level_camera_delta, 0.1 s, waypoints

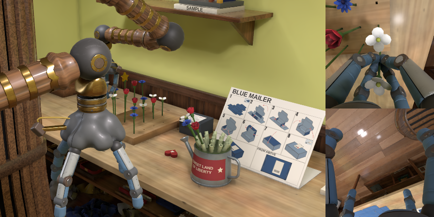R -137 489 856, 0 100 0, 49 0 87, 195, tips 0 -110 179, 109 0 179, 0 109 179, -109 0 179. L -255 646 1977, 0 100 -1, -3 -1 -100, 0, tips 0 9 179, 10 0 179, 0 -10 180, -10 0 179. Camera 816, 1 34 94, 100 -2 0

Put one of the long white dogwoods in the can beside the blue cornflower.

R499500499500500500500 L500494498500501500500t500493496i491500495m500512494r507501496
